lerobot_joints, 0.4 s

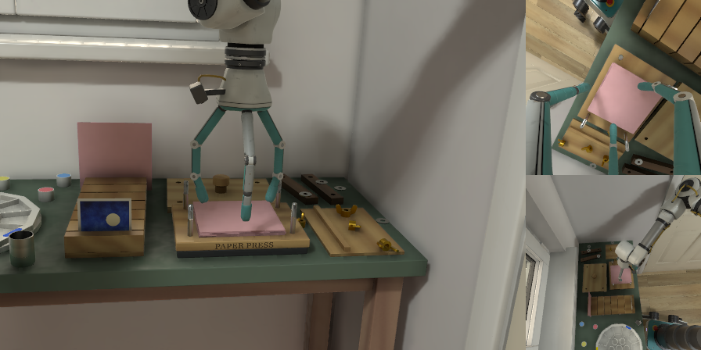R joints 61 68 -99 121 62 -68 46, 396 -331 68, -5 -1 -100, 98 21 -5, 105, tips 0 -57 199, 52 30 199, -52 30 199. Torso joints 483. Base. Camera -451 -380 380, 95 2 -30, 4 -100 5
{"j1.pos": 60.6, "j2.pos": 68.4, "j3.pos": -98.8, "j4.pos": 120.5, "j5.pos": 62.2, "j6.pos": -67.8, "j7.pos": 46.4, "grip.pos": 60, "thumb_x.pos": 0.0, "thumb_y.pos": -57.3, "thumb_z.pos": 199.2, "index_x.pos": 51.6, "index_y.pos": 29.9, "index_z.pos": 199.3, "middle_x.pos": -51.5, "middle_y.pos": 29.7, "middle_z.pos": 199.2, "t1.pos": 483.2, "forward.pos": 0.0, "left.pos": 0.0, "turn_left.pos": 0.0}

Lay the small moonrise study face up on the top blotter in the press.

{"j1.pos": 61.8, "j2.pos": 65.9, "j3.pos": -97.9, "j4.pos": 117.3, "j5.pos": 66.1, "j6.pos": -69.8, "j7.pos": 44.4, "grip.pos": 39, "thumb_x.pos": 0.0, "thumb_y.pos": -36.7, "thumb_z.pos": 199.2, "index_x.pos": 34.7, "index_y.pos": 20.1, "index_z.pos": 199.3, "middle_x.pos": -34.6, "middle_y.pos": 19.9, "middle_z.pos": 199.2, "t1.pos": 483.2, "forward.pos": 0.0, "left.pos": 0.0, "turn_left.pos": 0.0}
